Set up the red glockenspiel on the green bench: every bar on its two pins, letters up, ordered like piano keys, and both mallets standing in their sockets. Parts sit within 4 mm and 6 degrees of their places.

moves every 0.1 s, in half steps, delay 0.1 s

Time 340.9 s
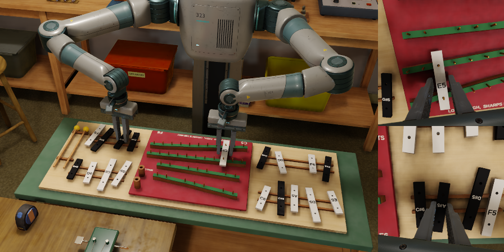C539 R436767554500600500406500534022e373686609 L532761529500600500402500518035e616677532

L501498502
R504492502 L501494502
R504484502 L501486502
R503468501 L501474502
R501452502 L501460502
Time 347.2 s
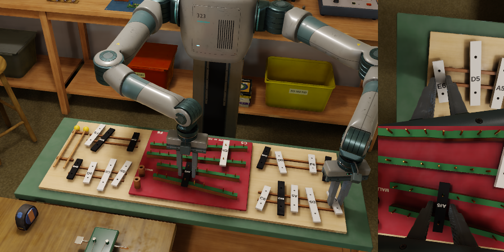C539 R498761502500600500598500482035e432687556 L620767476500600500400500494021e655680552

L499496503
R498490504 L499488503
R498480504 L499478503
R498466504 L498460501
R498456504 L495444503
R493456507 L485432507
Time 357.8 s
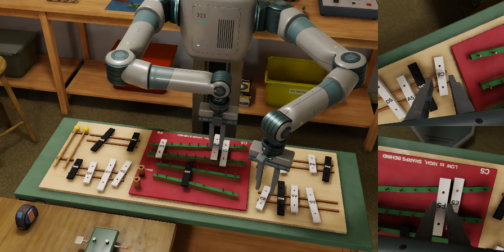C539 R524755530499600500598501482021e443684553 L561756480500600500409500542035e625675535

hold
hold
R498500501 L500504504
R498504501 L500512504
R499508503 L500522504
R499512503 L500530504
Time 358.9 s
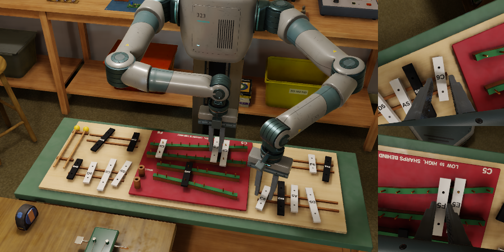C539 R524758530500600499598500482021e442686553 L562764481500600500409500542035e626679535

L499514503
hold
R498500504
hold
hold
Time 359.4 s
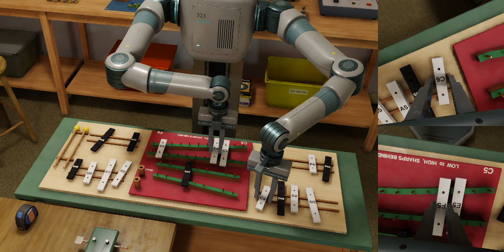C539 R524759530500600499598500482021e442687553 L562767481500600500409500542035e625681535

hold
R498498501500500500514 L499498503500500500465
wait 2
R499498503
R499496503 L498496501
R499490503 L498488501
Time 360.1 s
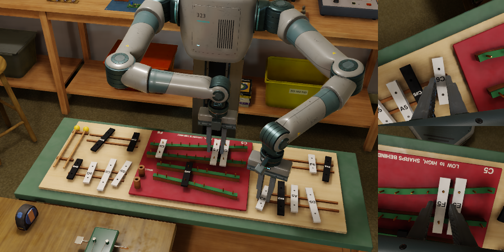C539 R524759530500600499598500482035e442687553 L562767481500600500409500542021e625681535

R499484503 L498478501
R497472502 L498458504
R495466503 L498444504
R483464499 L498432504
R466470496 L495430503500502500500
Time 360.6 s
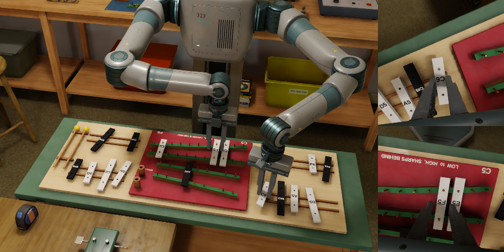C539 R524755530500600499598500482035e442685553 L562761481500600500409500542021e626679536

R436480489500498500500 L489440509500512500500
R404490484 L476456518500526500500
R372496478e438500521 L455472534500552500500e478484492
R348498474502498499500e384496549 L432484549500576500500e469490489
R334498471502496499500 L411492565500600500500e457492485
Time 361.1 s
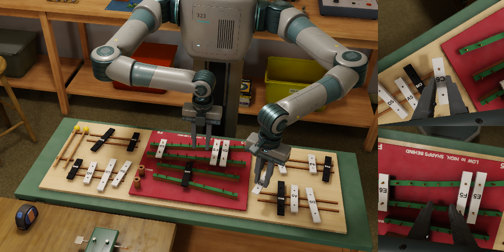C539 R507752526499600500598501483035e430683556 L557751484499600500418500557021e626674535

R327496471 L397496576500618500500
R330498472500496500500 L388498584500628500500
R330498469 L387498587500634500500
R330498469 L384498586500636500500e423502481
R330498469500498500500e421498565 L384498586501636502500e414504482
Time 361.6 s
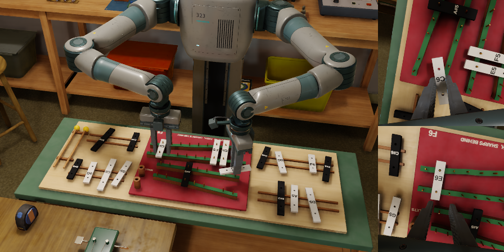C539 R473752520500600500599500485035e406682569 L536751499500600500489500599021e616673532

R328498470498496501500e427494564 L384498586501636502500e410504482
R330496469 L384496586501636502500e406504484
R331498471499496503500 L386498588501636502500e397504488
R334498471 L387498587500636500500
R345502474501498502500 L391502585500632500500
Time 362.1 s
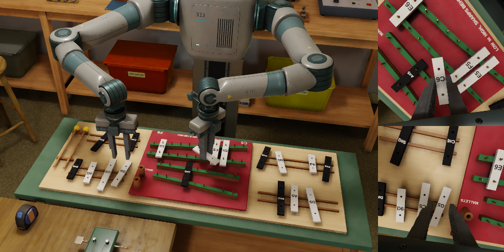C539 R438752513500600500599500487035e391680583 L512751517500600500575500566021e598673529

R363502476 L395500580501626502500
R397508483498498501500 L411504569501608502500
R429512489 L429508556501586502500e424510504
R462512493 L453510538501558502500
R483510496 L474510522499536503500
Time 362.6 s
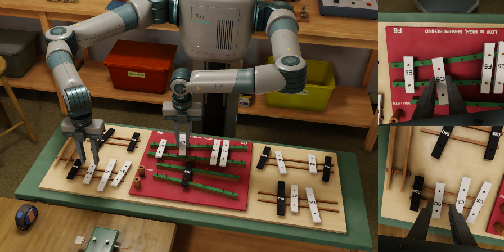C539 R414754509501600500599499488035e385682589 L493752531501600501600499493021e578675528

L490510511
L499506506
hold
hold
hold
hold
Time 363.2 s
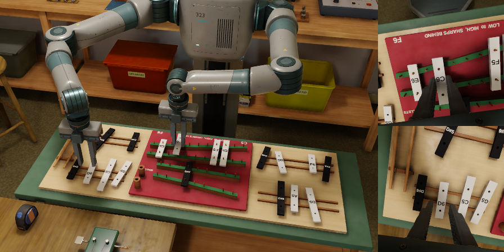C539 R413756509500600500599500488035e385682589 L490754533500600500598500482021e575676529

hold
L504498500
R506496501 L506498501
L506498501
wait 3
R504504502 L503502501
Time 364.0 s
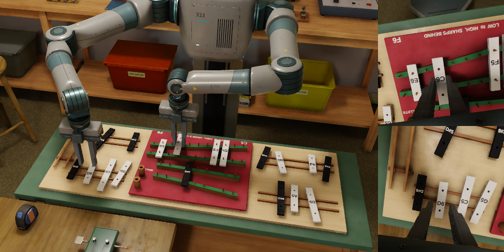C539 R413755509500600500599500488035e385682589 L491754532500600500598500482021e575676529

R504510502 L503506501
R505518504 L504512502
R503524505 L504514502
R503528505 L504516502
R503532505 L502516503
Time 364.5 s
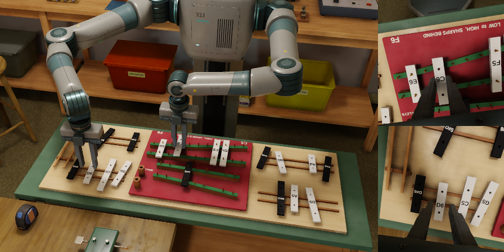C539 R413759509500600500599500488035e385683589 L491756532500600500598500482021e575677529

R502532503 L501518502
R502530503 L501516502
R501524502 L503514501
R502520503 L503512501
R504514502 L504508502
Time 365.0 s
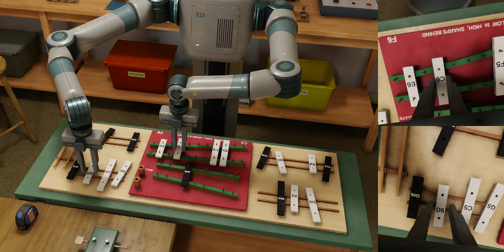C539 R413765509500600500599500488035e386686589 L491760532500600500598500482021e575680529

R504510502
R503504501 L501502502
R501500502501500502500 L501500502
hold
hold
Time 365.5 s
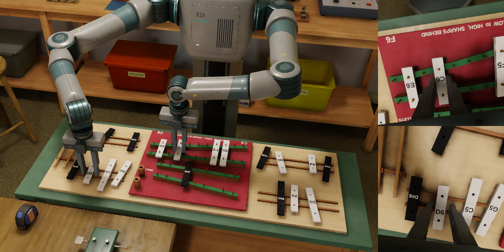C539 R413767509500600500599500488035e386688589 L491761533500600500598500482021e575680529

hold
R501498502500500500465 L503500501500500500514
hold
hold
hold
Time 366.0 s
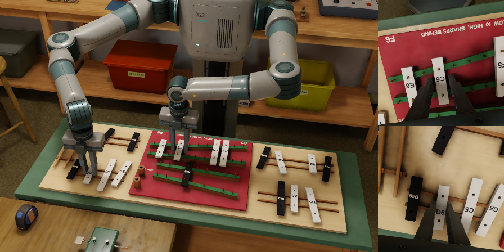C539 R413767509500600501599500488021e386687589 L491761532500600500598500482035e575680529

R503492501 L502492503
R503484501 L502486503
R503468501 L501474502
R504450502 L503462501
R508436505500494500500 L511456498
R515430509500484500500 L519460493
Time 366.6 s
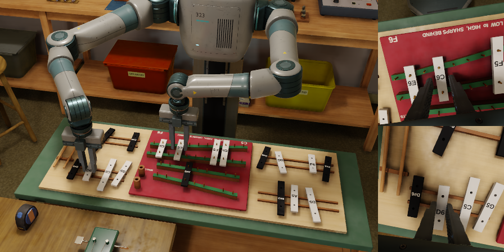C539 R413762509500600501599500489021e386686589 L491757532500600500598500482035e575679529

R531434511500464500500 L539470482
R550448518500440500500 L563482469500502500500e560488497
R568464525500416500500 L589492454e582494497
R584478531500396500500 L611496443
R594488535502384499500 L622498435
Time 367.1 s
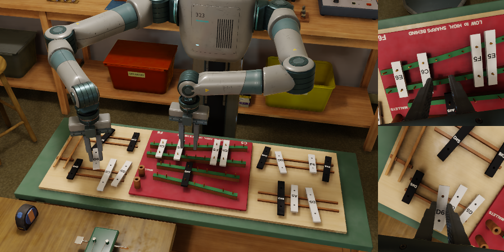C539 R421752512499600500597501525021e385681589 L502753526500600500598500482035e584675528

R599494536502376499500 L629498434e616500511
R602498536502374499500e520496475 L629500431e614500514
R600498538500372500500 L631498430500502500500e607500519
R601498539500372500500 L632498432e603500524
R601498539502372499500 L632498432e597502525
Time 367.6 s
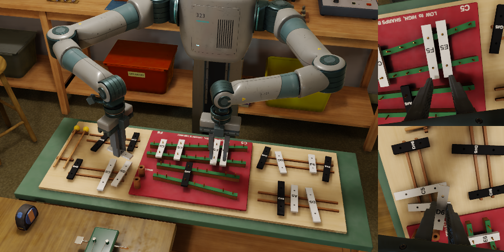C539 R441751519499600500543501590021e388680586 L527752512500600500598500481035e608675530

R601500539502372499500 L632500432e592502529
R602496536502372499500 L631498430e586502530
R600500538502372499500 L632502432e580504532
R600498538500372500500 L631500430e569504529
R598498537500374500500 L631498430e561506528
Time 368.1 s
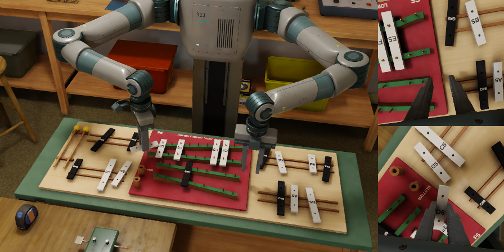C539 R462751526500600500455500590021e394679579 L554753498499600500598501481035e628675536

R598500537500378500500 L629496431e552502526
R587504535500390500500 L622500435500502500500
R572506527500408500500 L614504441
R552508521502432499500 L593508452
R533510514502456499500 L568512466
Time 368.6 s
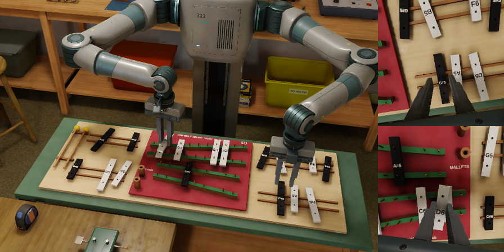C539 R480752532499600499405500532021e403680571 L579753484499600501598501480035e640676542

R517510508 L543512477
R506508506500490500500 L521510489
L508506497
R499502503 L503504501
hold
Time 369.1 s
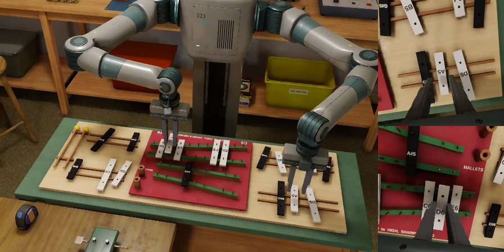C539 R483754534500600500402500518021e406681569 L587756480499600501598501480035e642677544

hold
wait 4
R495498503 L495496503
hold
L495496503
hold
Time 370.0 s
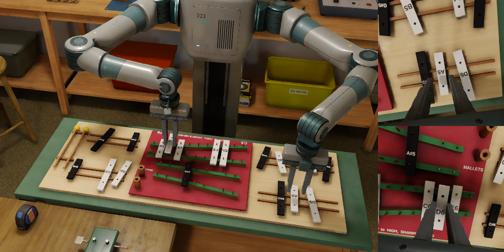C539 R483754534500600500402500518021e406681570 L587756480499600501598501480035e642678544

hold
hold
R499502503 L499506503
R498506501 L500514504
R498510501 L502524506499500498500
R500512500 L504528507
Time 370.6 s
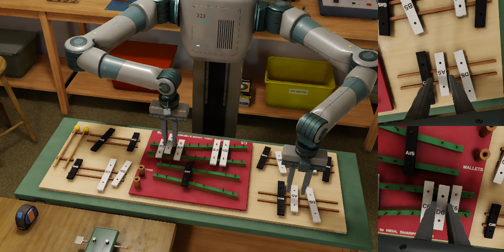C539 R483755534500600500402500518021e406681570 L586758480499600501598501480035e642678544

R501514502 L504532507e497512499
R499514503 L504534507
R498514501 L500532504
R498512501 L500528504
R498510501 L499520503
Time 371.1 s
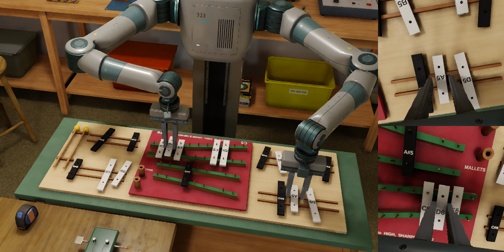C539 R483758533500600500402500518021e406683570 L587765481500600500598500480035e643681544

R499506503 L498514501
hold
hold
L499498503
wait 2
R498498501499500498514 L499498503500500500465
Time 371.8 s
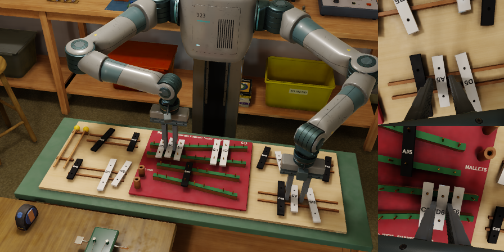C539 R483759533500600500402500518021e406684570 L587767481500600500598500480035e642682544

hold
hold
hold
R499494503 L499492503
R499488503 L499484503
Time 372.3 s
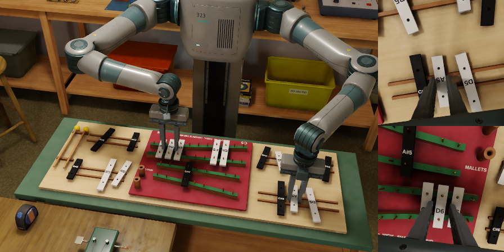C539 R483759533500600500402500518035e406684570 L587767481500600500598500480021e642682544

R499478503 L499468503
R499468503 L499450503
R494464502 L490436507
R486468497 L478428514
R472476490 L455434529
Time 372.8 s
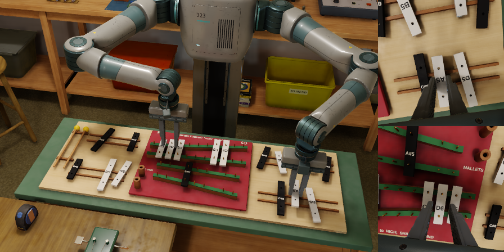C539 R482755533500600499402500518035e405682570 L587759481500600500598500480021e643680544

R454486480 L428446547500498500500e478470488
R436492470 L399462565e465478480
R420496464 L376478580e452482474
R410498460 L359490591
R405500459 L352496595
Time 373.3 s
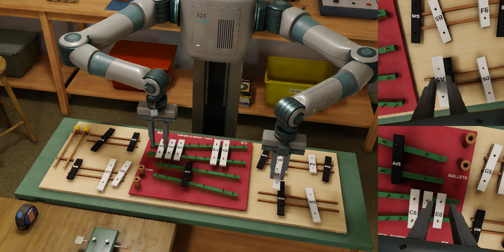C539 R471752528500600500402501518035e401680574 L569751492500600500598500481021e639674542

R404498457 L349496598
R404498455 L349496598e399498458
R405498456 L347498599501498502500e387498458
R405498456 L349498598e381498463
R404500457 L350500596
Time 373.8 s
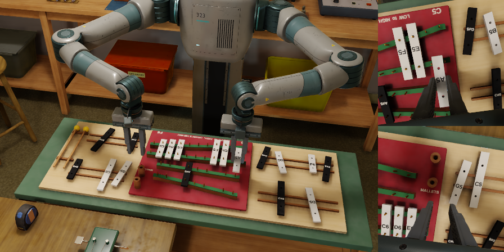C539 R452752519501600500402501518035e393680580 L538751511500600500598500481021e622673534

R405500456e487500513 L357502595
R410496456 L369500585
R417500460 L392504572
R433506470 L422510553
R453512478 L452512533
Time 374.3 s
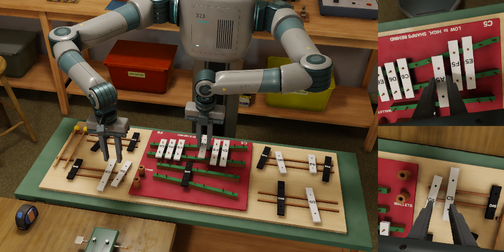C539 R433753510501600500402501518035e390679583 L511752528500600500598500482021e597674529

R470514486 L476510518
R486512493 L490508511
L499504506
R500502500
hold
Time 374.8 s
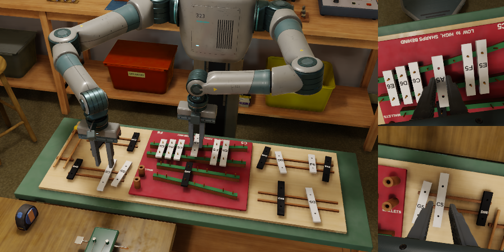C539 R428755507501600500402501518035e390681584 L506754531500600500598500482021e591675528

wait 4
R504496502 L503498501
R506496501 L506498501
hold
R506496501 L506498501
L503498501500498500500
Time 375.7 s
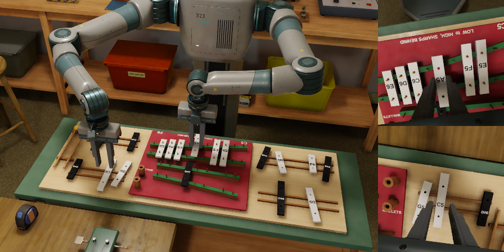C539 R428756507500600499402501518035e390681584 L507754531500600500598500482021e591676528

L503498501
hold
hold
R503502501 L503502501
R503510501 L504504502
R502518503501500502500 L504510502
